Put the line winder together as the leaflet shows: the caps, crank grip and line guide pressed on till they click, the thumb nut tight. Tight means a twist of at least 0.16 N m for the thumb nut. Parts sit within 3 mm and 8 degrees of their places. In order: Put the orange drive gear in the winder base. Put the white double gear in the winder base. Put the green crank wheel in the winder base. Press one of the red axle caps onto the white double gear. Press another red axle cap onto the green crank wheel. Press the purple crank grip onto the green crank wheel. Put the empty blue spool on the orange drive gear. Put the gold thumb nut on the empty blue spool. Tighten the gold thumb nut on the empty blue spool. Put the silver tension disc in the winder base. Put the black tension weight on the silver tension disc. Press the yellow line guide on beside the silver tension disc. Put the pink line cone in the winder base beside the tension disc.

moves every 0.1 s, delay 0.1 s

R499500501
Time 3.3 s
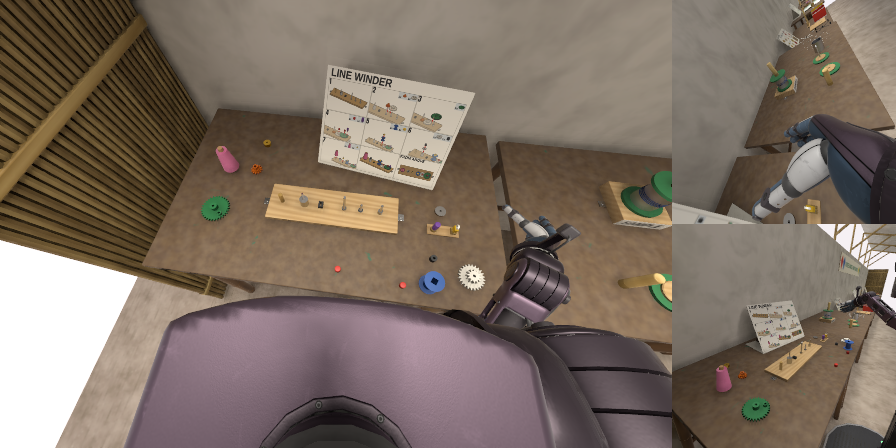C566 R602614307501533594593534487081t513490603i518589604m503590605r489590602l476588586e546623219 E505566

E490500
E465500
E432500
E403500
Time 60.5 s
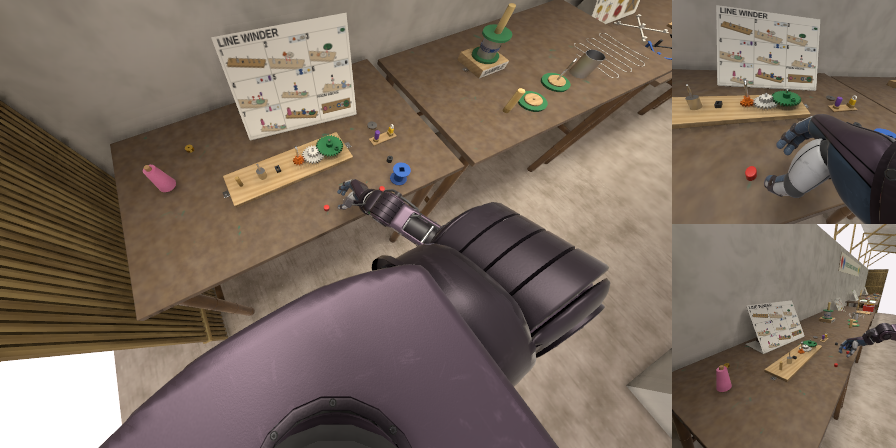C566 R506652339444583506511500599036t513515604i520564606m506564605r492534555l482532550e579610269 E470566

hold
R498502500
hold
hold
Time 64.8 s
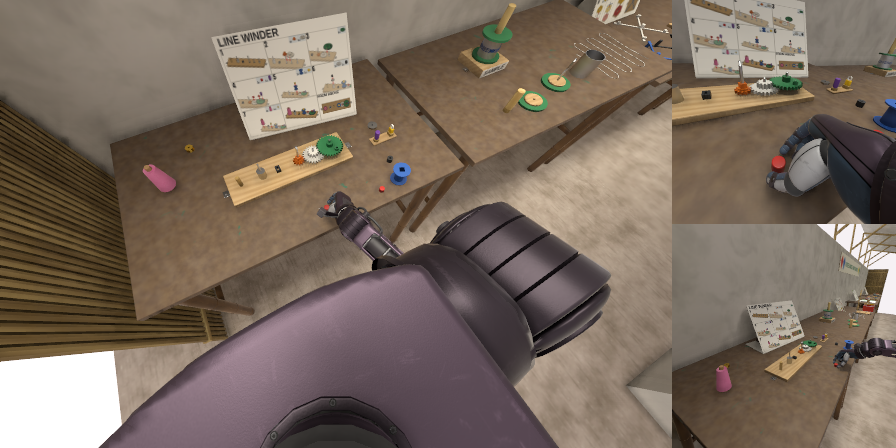C566 R495665340447583518531500595015t513520604i512559605m505537563r492534556l482533550e557622260 E470566

Rt500504500i500496500
Rt500503500
Rt500503500i500496500
Rt500499500i500499500
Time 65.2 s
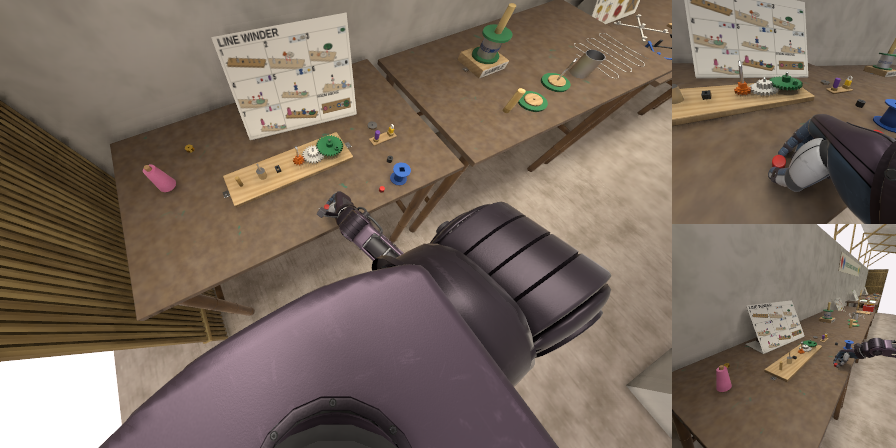C566 R495665340447583518531500595007t513525604i513554605m505537563r492534556l482533550e557622260 E470566

Rt500506498i501494498m500500499r500500499l500500499
Rt501512496i502488496m500500497r500500497l500500498
Rt502516495i503486495
Rm500500497l501500498
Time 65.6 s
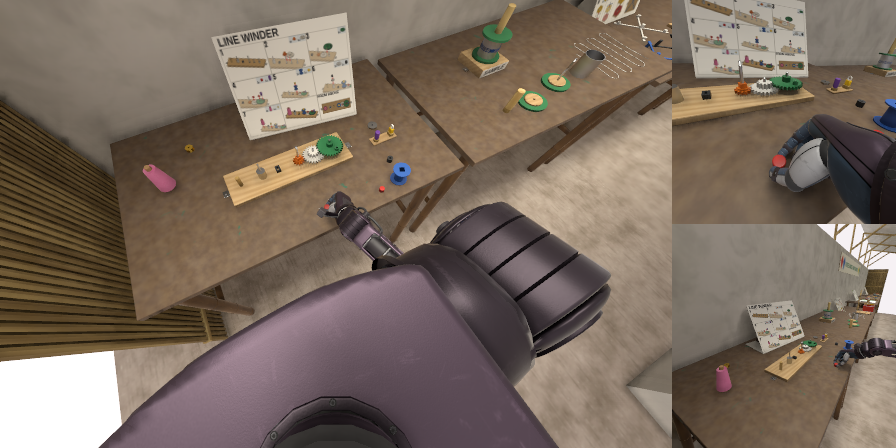C566 R495665340447583518531500595005t513527604i513552605m505537560r492534554l482533549e557622260 E470566

Rt502515495i502486495m500500497r500500498l501500498
Rr500500498
Rm500500497r500500498l500500498
Rr500500498l500500498
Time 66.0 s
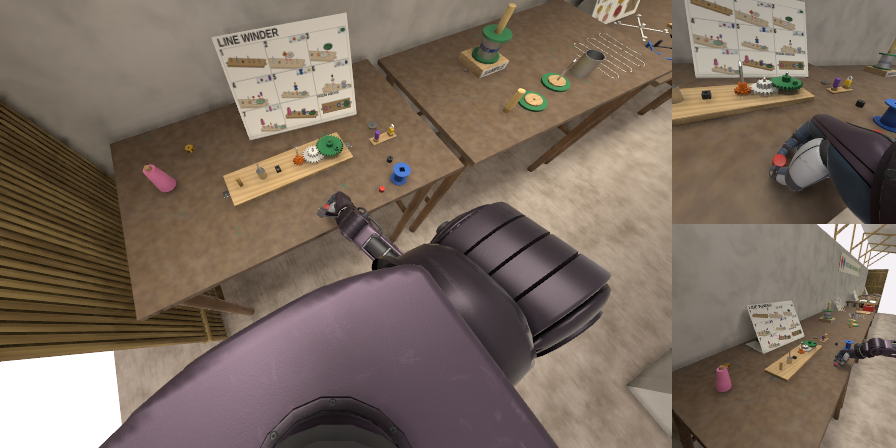C566 R495665340447583518531500595004t513527604i513552605m506537557r492534551l483533547e557622260 E470566

hold
R499497500m500500498r500500498l500500498
R499491500
R498484504500501500500
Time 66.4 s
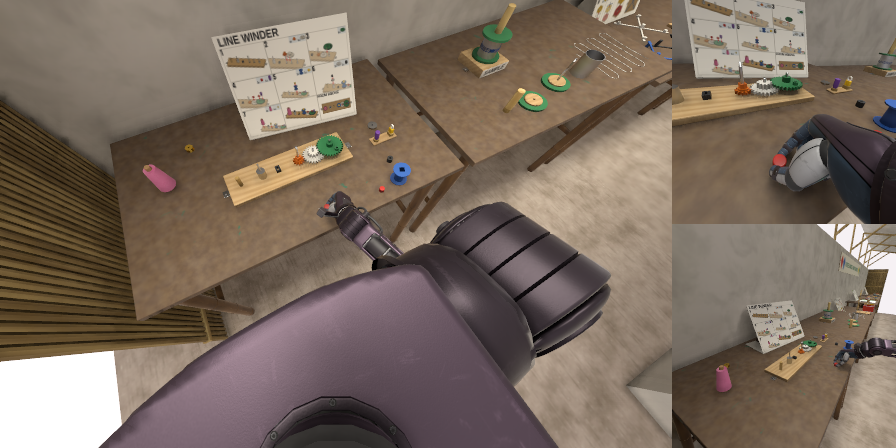C566 R495664340447583518531500595004t513527604i513552605m506537555r492534550l482533545e557622260 E470566

R496480510500503500500m500501498r500501498l500501499
R494476518500505500500e492502517
R493472523500506500500
R491469530500508500500
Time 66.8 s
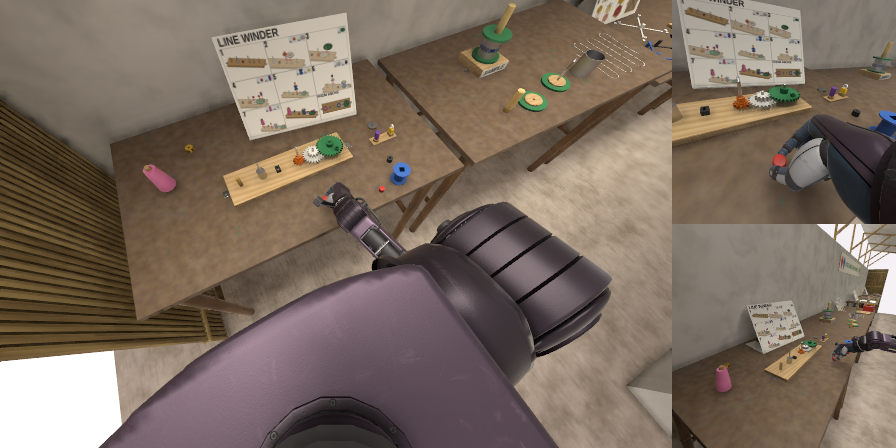C566 R494656345447582520535500594005t513527604i513552605m506538553r492535548l482534544e555623263 E470566

R489469536500511500500r499501499l500501499
R487475543500512499500
R485484548500513499500e467496543
R485492550500513500500e471491547
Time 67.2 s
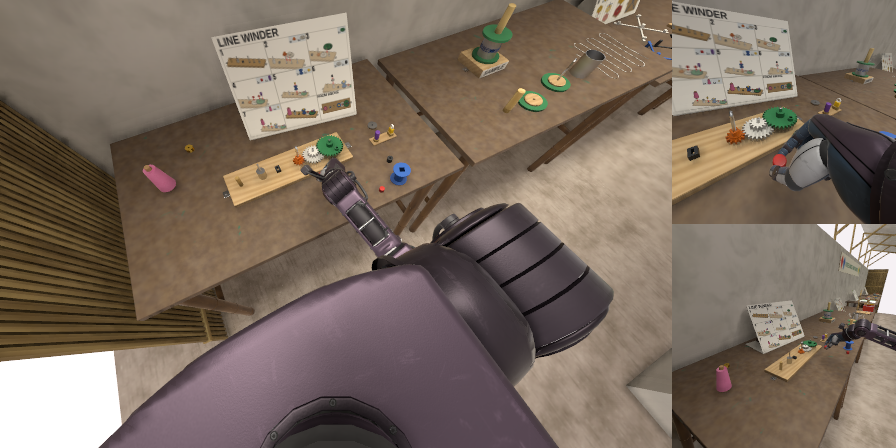C566 R490646359451583527548500588005t513527604i513552605m506538553r491535547l482535543e545624273 E470566

R486498549500512500500e473489544
R488502545500511500500e477487541
R489504539500509500500e479486535
R491505533500507500500e481486527
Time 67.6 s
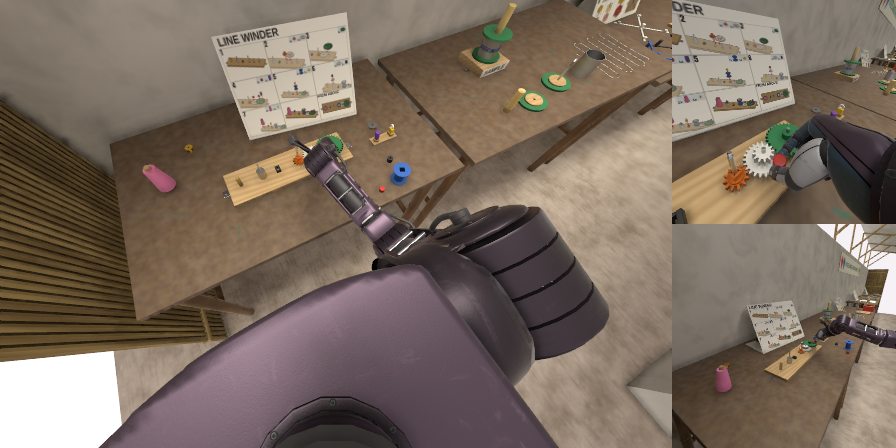C566 R485645380456583535562500578005t513527604i513552605m506538553r491535547l482535543e533618294 E470566

R492506527500505500500e483487523
R493507519501503500500e490489518
R496508512501502500500e496492513
R499506505e499495508
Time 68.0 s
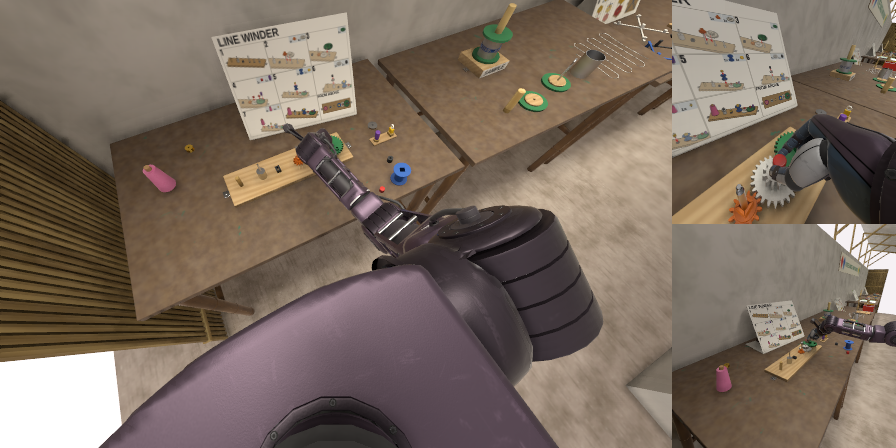C566 R482648388458583537566500575005t513527604i513552605m506538553r491535547l482535543e528615300 E470566

R500503501e500498503
Re501500501
hold
hold
hold
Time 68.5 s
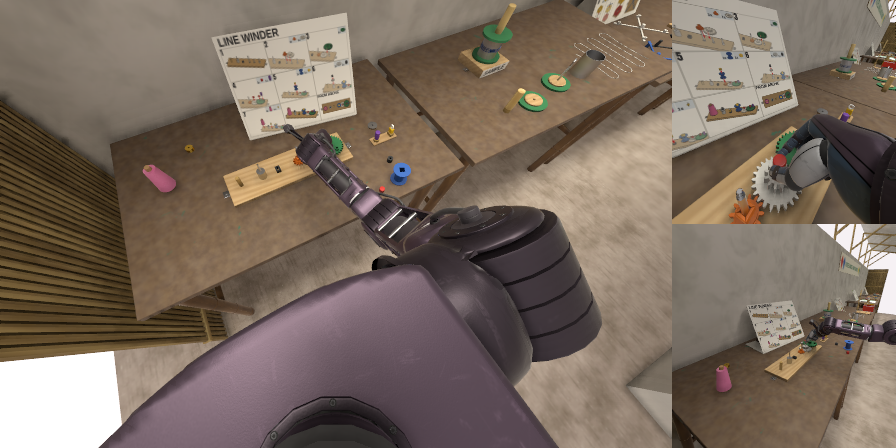C566 R482649389458583537566500575005t513527604i513552605m506538553r491535547l482535543e528614302 E470566

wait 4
R500500498500500499500
R500502498
R499504498
R499505499
R499506499
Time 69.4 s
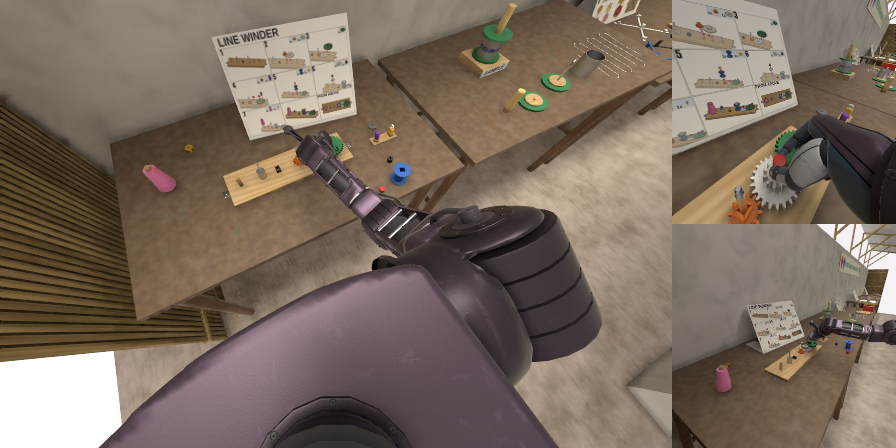C566 R482650389458583537566499575005t513527604i513552605m506538553r491535547l482535543e528614302 E470566

R500506499
R499506499
R500505499
hold
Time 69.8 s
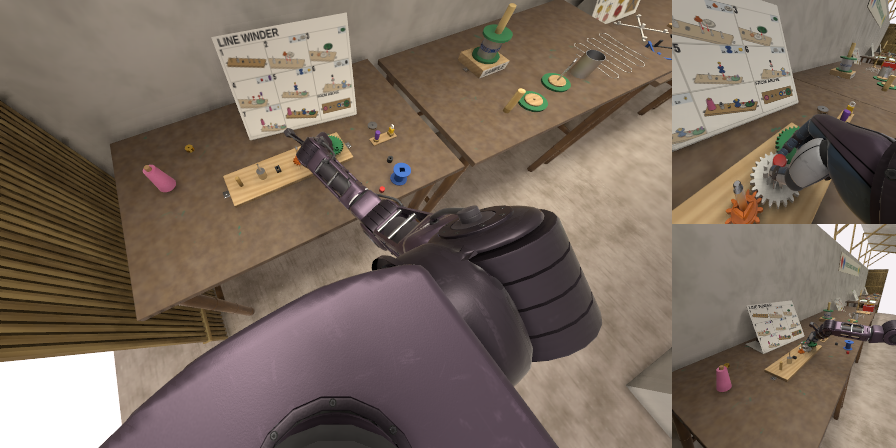C566 R482653389458583537566499575005t513527604i513552605m506538553r491535547l482535543e528614301 E470566

hold
R499500498
hold
Rr500501500
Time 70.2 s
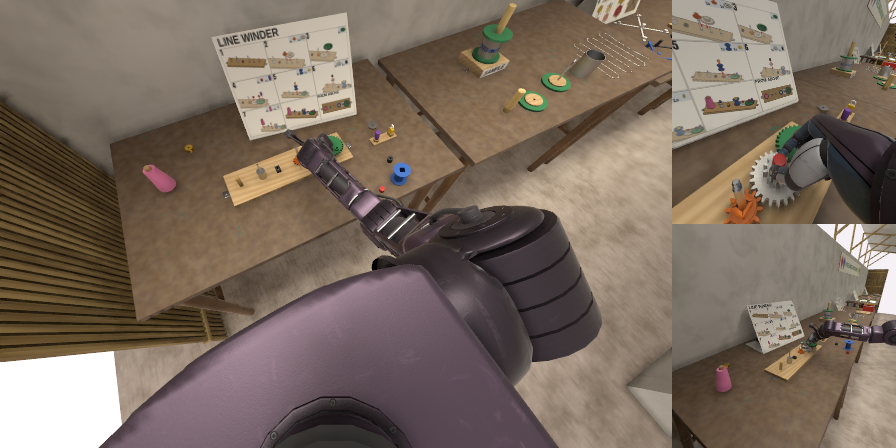C566 R483654389458583537566499575005t514528604i513552605m506538553r491535547l482535543e528614301 E470566

R499501498t502523491i504477490
R499503498t503525489i505475488
R499505499t503525488i505474487
R499505499i504473487
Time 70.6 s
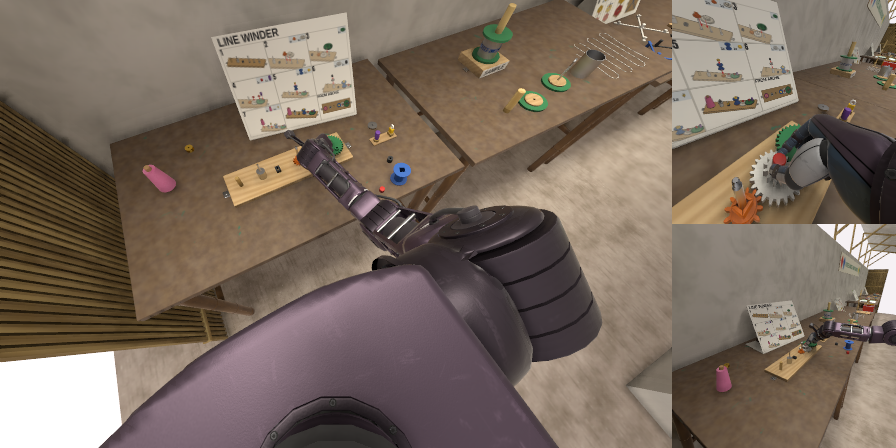C566 R482654389458583537566499575004t514529604i514552605m506538553r491536547l482535543e527614301 E470566

R500504498
R500505498
hold
R499505499t500523490
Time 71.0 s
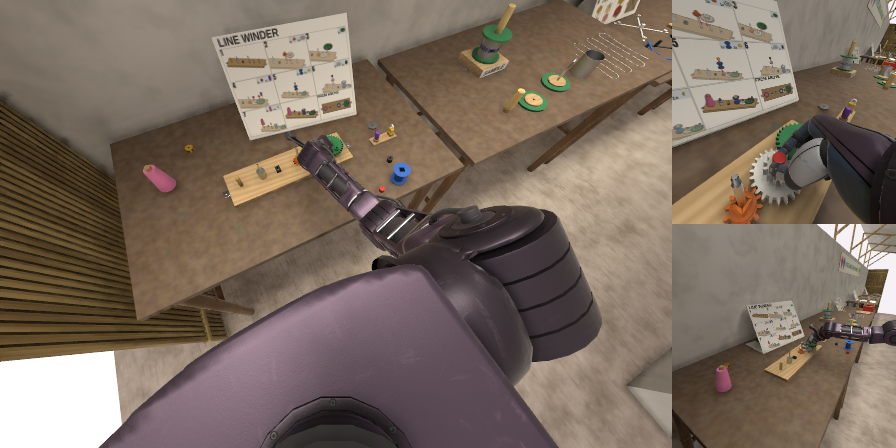C566 R482655389458583538566499575003t516530603i514552605m506538553r491536547l482535543e527614301 E470566

R499506499
hold
hold
hold
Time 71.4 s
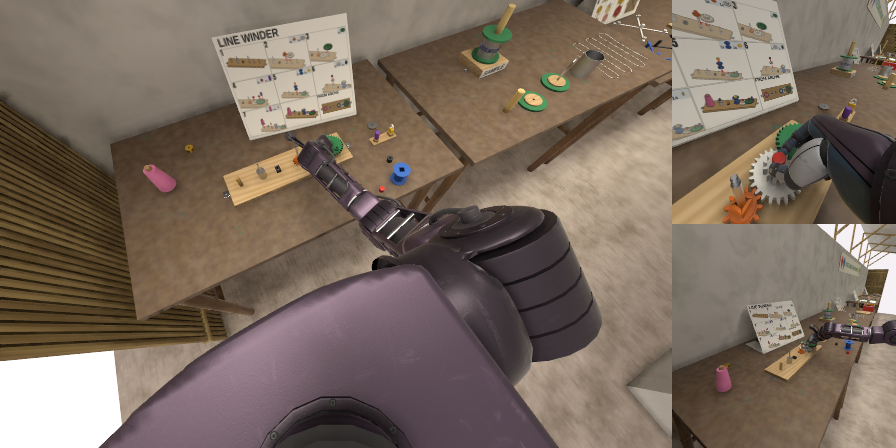C566 R482655389458582538566499575003t515529603i514552605m506538553r491536547l482535543e527614302 E470566

hold
R499499499
R499497499
R499496499
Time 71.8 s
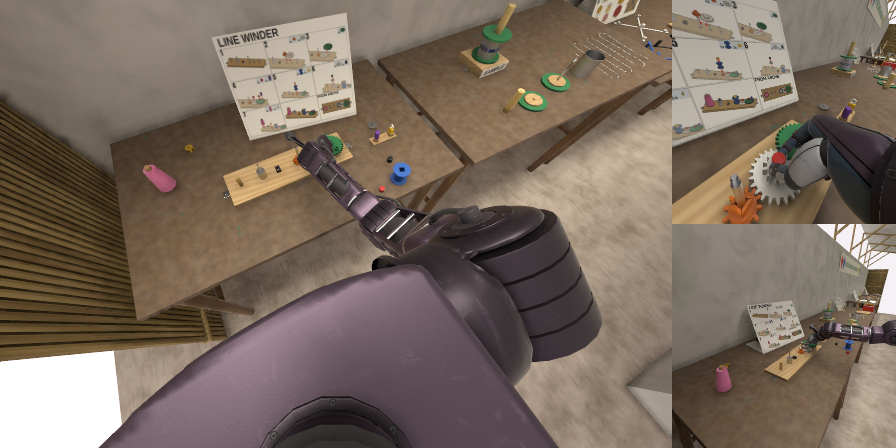C566 R482655389459583538566499575004t514529604i514552605m506538553r491536547l482535543e527614301 E470566

R499494498t501525489
hold
hold
hold
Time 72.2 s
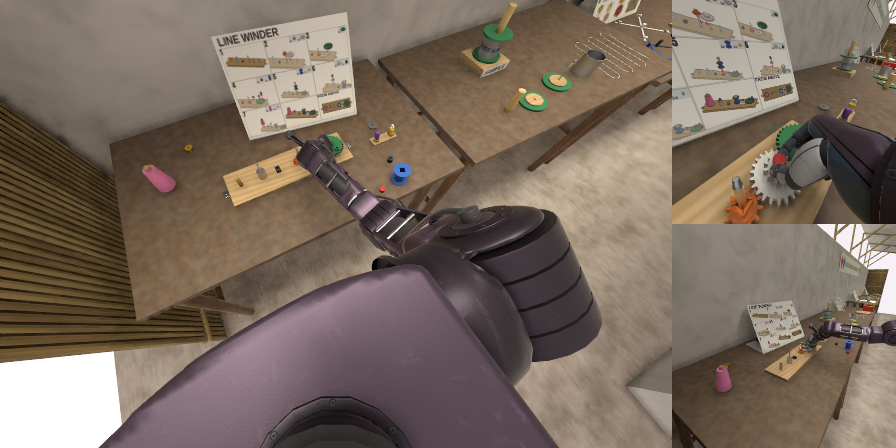C566 R482654388459583537566500575003t513529604i513552605m506538553r491536547l482535543e527614300 E470566

R500496498t501513496i502485495
Rt501500500i500499500
R500497498t500498500i500502500
Rt500496500i501503500
